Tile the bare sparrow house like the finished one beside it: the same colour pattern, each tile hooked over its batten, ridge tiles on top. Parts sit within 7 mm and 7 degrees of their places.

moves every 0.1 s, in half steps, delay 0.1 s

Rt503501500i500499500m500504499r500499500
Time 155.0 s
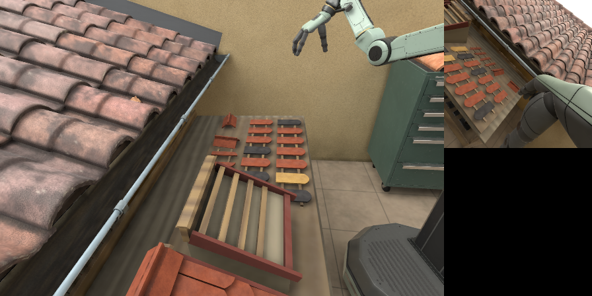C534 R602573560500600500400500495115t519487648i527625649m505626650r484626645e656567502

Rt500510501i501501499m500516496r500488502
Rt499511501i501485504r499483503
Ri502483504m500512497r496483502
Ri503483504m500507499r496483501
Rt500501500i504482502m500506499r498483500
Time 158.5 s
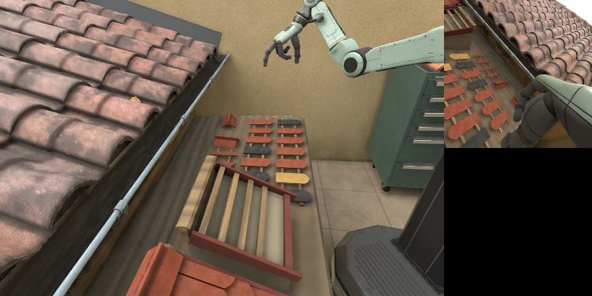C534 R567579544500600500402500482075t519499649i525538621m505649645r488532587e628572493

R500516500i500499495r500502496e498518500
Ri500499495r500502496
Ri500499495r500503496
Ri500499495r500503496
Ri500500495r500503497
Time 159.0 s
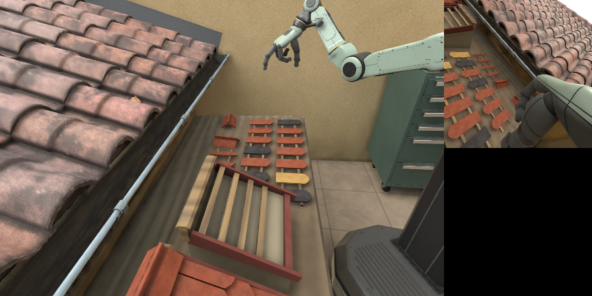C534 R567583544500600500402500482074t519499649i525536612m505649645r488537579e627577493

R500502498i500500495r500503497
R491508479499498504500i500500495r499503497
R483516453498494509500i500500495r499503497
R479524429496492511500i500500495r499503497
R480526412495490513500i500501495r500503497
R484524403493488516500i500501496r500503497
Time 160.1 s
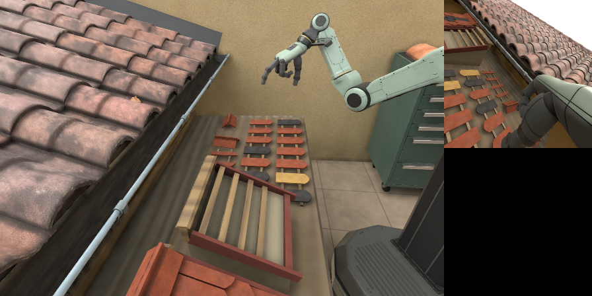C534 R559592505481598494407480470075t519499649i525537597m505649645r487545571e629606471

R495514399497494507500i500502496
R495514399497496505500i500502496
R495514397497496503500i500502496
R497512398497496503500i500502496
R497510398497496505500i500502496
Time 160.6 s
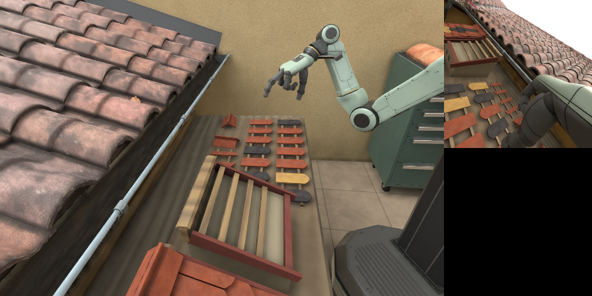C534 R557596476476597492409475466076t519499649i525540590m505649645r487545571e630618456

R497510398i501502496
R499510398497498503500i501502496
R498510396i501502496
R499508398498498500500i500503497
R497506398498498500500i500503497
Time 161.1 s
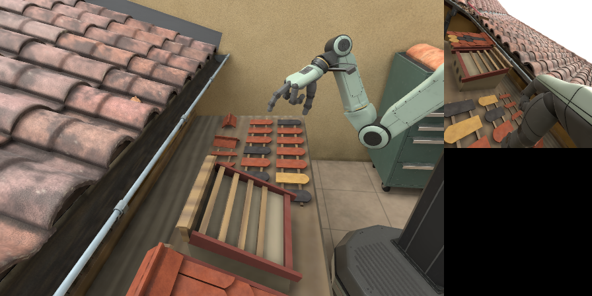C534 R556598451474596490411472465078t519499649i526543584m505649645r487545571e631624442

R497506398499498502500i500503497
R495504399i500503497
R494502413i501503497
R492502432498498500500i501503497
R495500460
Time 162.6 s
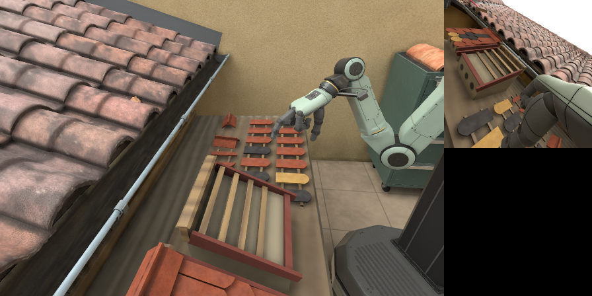C534 R556613429479597492406478475082t519499649i527550577m505649645r487545571e641633424

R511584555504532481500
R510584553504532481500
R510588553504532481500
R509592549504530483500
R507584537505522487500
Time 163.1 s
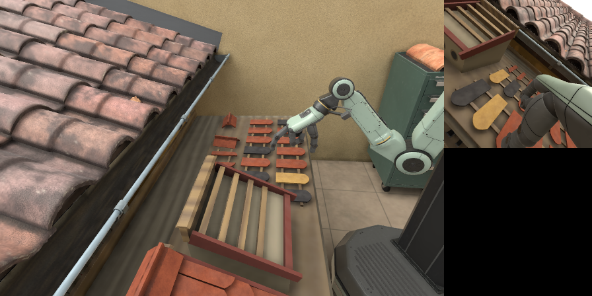C534 R560637445496600497400496504082t519499649i527550577m505649645r487545571e651636419

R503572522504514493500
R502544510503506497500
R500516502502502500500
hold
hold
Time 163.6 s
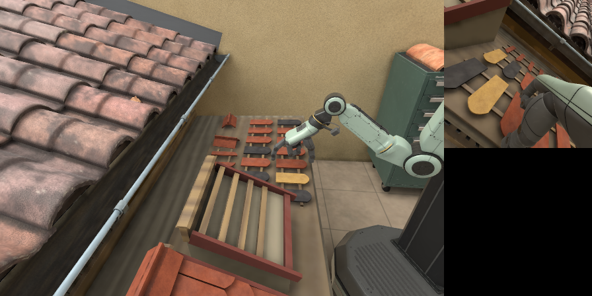C534 R561652451503600499401503515082t519499649i527550577m505649645r487545571e656637416

hold
hold
R497484507
R495472515500502500500
R491480525500504500500
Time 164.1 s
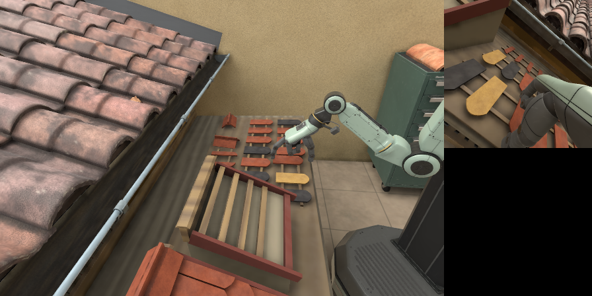C534 R561650452502600500401502516082t519499649i527550577m505649645r487545571e656637417

R491496531500504500500
R494512528
R496520517500502500500
R498516509
hold
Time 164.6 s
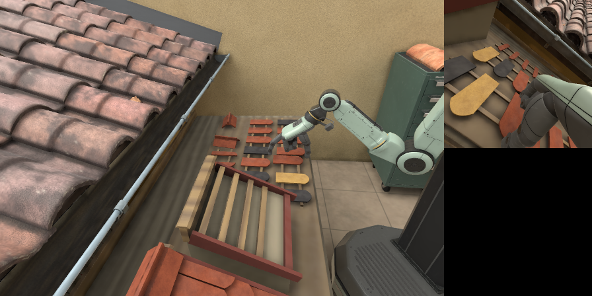C534 R559652458502600499402502518082t519499649i527550577m505649645r487545571e653636420

hold
hold
R500512500
R500526500500502500500
R502530500
R502526500
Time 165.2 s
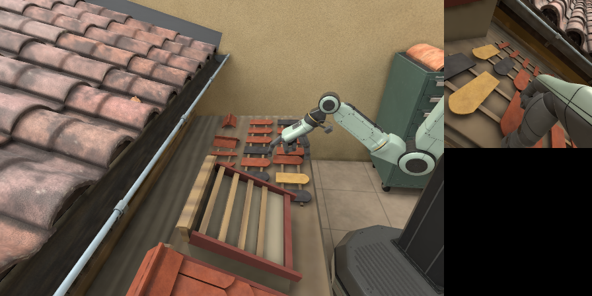C534 R559654458502600499402502519082t519499649i527550577m505649645r487545571e654636419

R500514500
R500506500
hold
hold
Rt500506500m500495502
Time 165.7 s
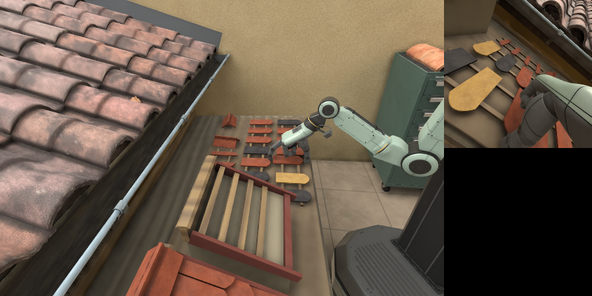C534 R559658458502600499402502519082t519499649i527550577m505649645r487545571e656637418

hold
Rt500506500
Rt500506500m500495502
Rt500507500
Rt500508500
Rt499510500
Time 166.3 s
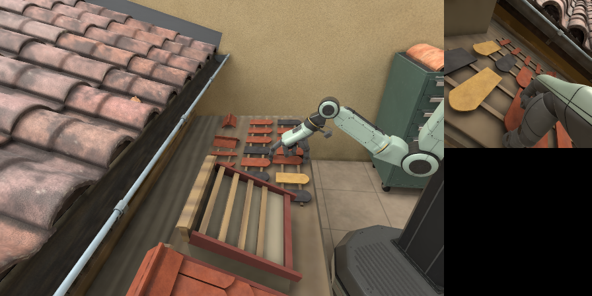C534 R559658458502600499402502519073t520505649i527550577m505645647r487545571e656637418

Rt499510500
Rt498509500
hold
hold
R500492500
R500486500
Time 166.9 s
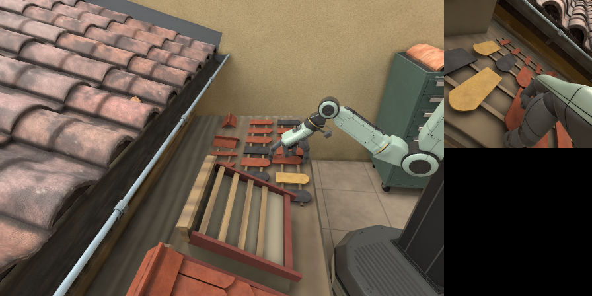C534 R559658458502600499402502519072t518507649i527550577m505646647r487545571e655637418

R498476500
R498466500
R500456500
R500454500
R500470500
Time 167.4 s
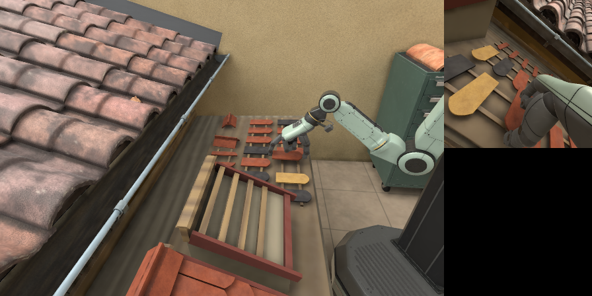C534 R559651458502600499402502519072t518507649i527550577m505646647r487545571e653636420

hold
hold
R499476486501500504500
R496454466504500507500
R492450440505500511500
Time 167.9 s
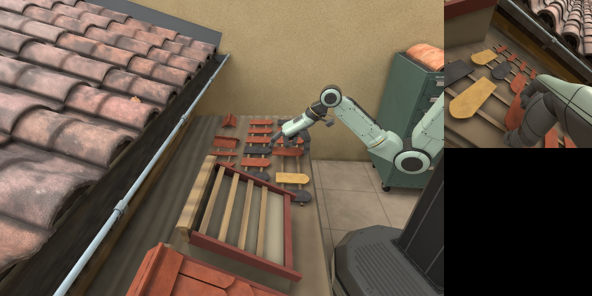C534 R559645457501600500402501519072t518507649i527550577m505646647r487545571e651636420

R489456416504498516500
R486462405504498518500
R486466403504498516500
R484470403504498516500
R484472403504498516500
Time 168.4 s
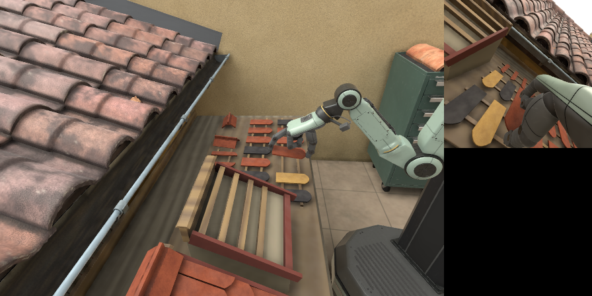C534 R554632433486599505403486518072t518507648i527550577m505646647r487545571e655637413

R483474401503498514500
R483476401501498512500
R481478402500500510500
R481480402502500508500
R481482400502498508500
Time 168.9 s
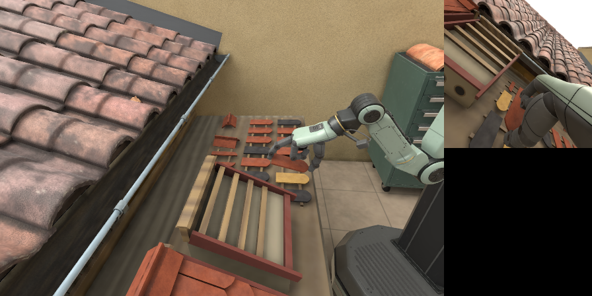C534 R549626409476597508405475517072t518507648i527550577m505646647r487545571e655637408

R481482400499498506500
R479484400499498506500
R479484400501498506500
R479486400
R477488401499500504500
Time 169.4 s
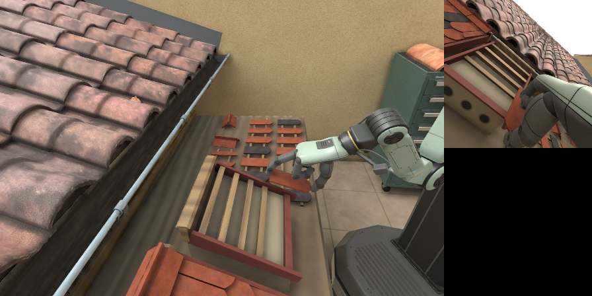C534 R542621378470595510406469516072t518507648i527550577m505646647r487545571e645634397

R477490401499498504500
R477494401
R475496401500500502500
R473500402
R472508404499498502500
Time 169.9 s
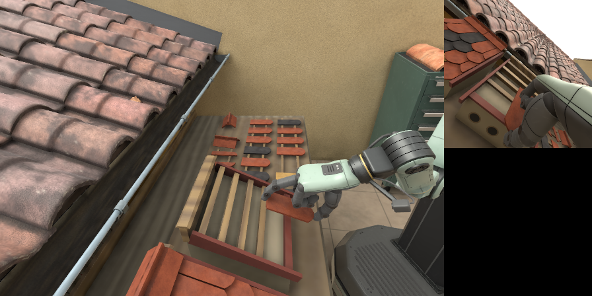C534 R535620351468594511407466516072t518507648i527550577m505646647r487545571e636629383

R471518410499498502500
R473528438
R478532468
R487522489499498502500
R496508499
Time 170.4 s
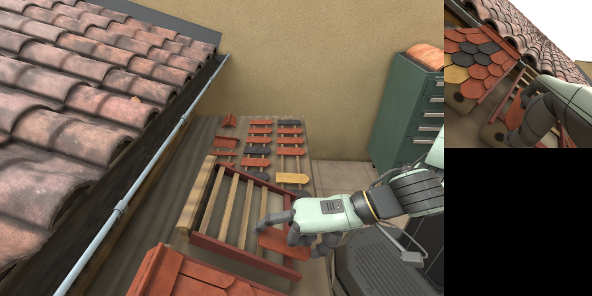C534 R528626334467594510407466515072t518507648i527550577m505646647r487545571e632625377

hold
hold
R497510503498500500500
R492518502496500501500
R492522502
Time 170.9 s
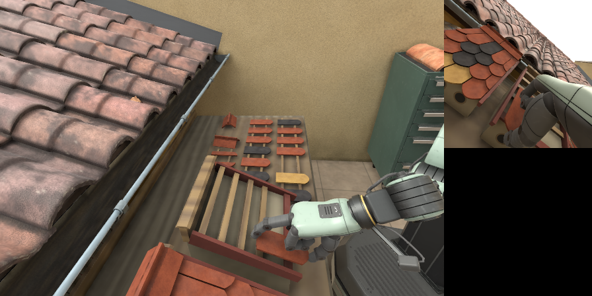C534 R527627334466594509408465515072t518507648i527550577m505646647r487545571e633626378

R494520499498500500500
R496516499
R498512499
hold
R500502500
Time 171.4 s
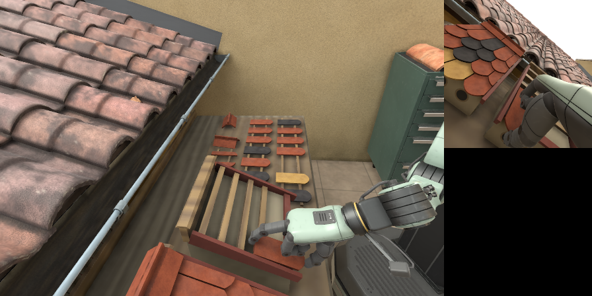C534 R526632334466594508408465516072t518507648i527550577m505646647r487545571e633626379

hold
hold
Rt503494500m500503499
hold
Rt503493500m500504498
Rt501495500m500502499
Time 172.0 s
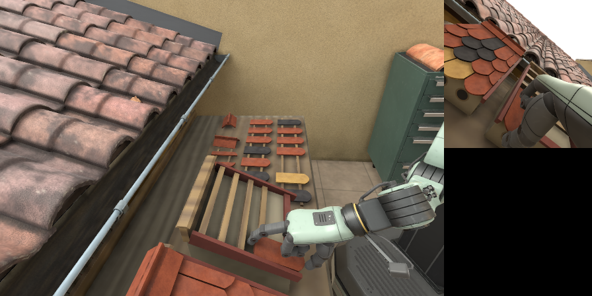C534 R525633334466594508408465516078t521503649i527550577m505648646r487545571e633626379

Rt499497500m501500500
hold
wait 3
R512480516
R525460535
R533460564500500498500
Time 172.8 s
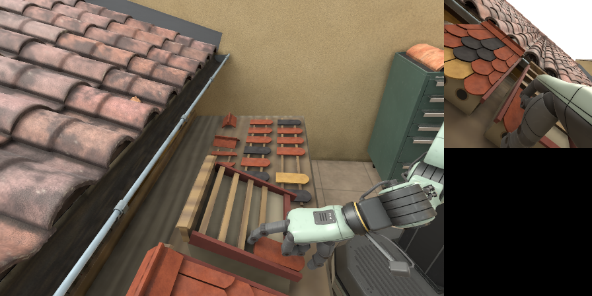C534 R526631335466594508408465516082t520499649i527550577m506649645r487545571e634627379

R539470588
R538482600
R535492607501502496500
R535498607
R533502605499500496500
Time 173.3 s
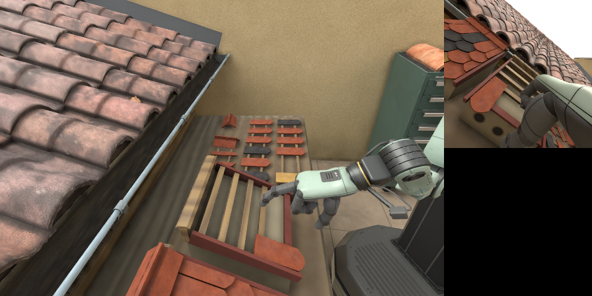C534 R538624361468594507407467516082t520499649i527550577m506649645r487545571e644633394

R533510607499500494500
R531514608501500494500
R529518606500500492500
R528522604500500490500
R526530603500500490500
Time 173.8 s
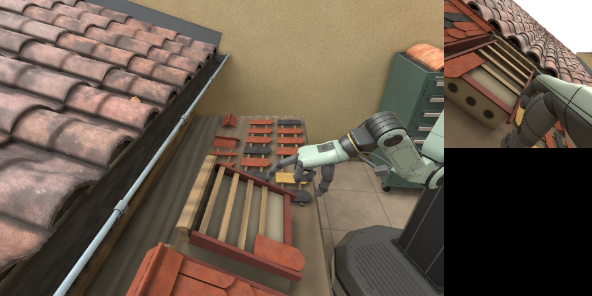C534 R546626387472596506406471516082t520499649i527550577m506649645r487545571e653637404

R523536601499500488500
R523540599498500484500
R520546596497500480500
R515558591497500478500
R511566584497500476500
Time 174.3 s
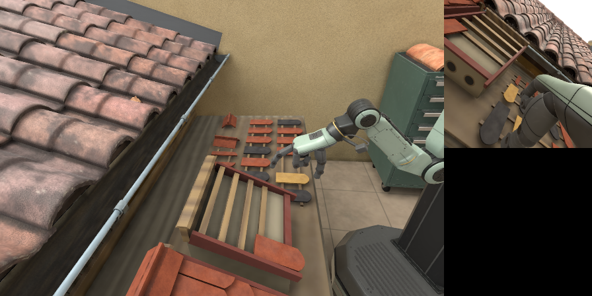C534 R554638417487599502402487515082t520499649i527550577m506649645r487545571e660638410

R508564562497500480500
R503556538499500486500
R502534516500500492500
hold
hold
